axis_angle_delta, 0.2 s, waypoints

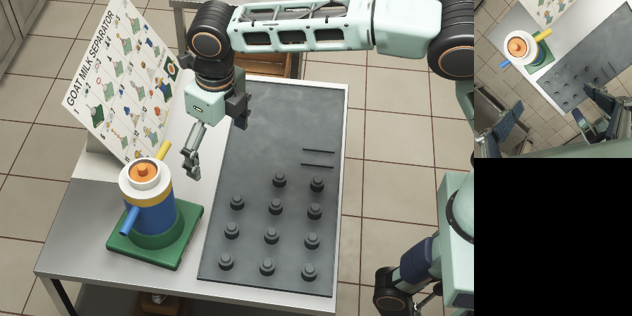R 549 18 1175, 1 0 -100, -44 -90 0, 135. Base. Camera 391 713 2028, 11 -62 -78, -99 -16 -2

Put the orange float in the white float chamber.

position: -0.6 0.1 0.0; rotation: -0.18 0.98 -0.01 0.7; gripper: 13.8
base: 0.0 0.0 0.0
